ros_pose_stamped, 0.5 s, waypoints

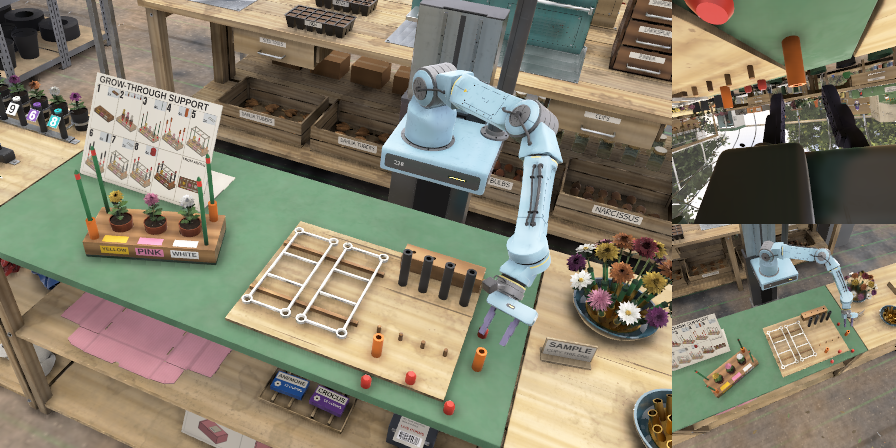R 739 335 78, 70 -19 -69, 27 96 0, 38. Base. Camera 1701 329 1064, -73 -27 -63, -39 92 5
pose: {position: {x: 0.7391, y: 0.3345, z: 0.0779}, orientation: {x: 0.126, y: 0.909, z: -0.052, w: 0.393}}
gripper: {position: 0.0377}
base: {forward: 0.0000, left: 0.0000, turn_left: 0.000}

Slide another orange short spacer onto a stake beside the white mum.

pose: {position: {x: 0.7773, y: 0.3287, z: 0.0428}, orientation: {x: 0.121, y: 0.909, z: -0.053, w: 0.396}}
base: {forward: 0.0000, left: -0.0001, turn_left: 0.000}
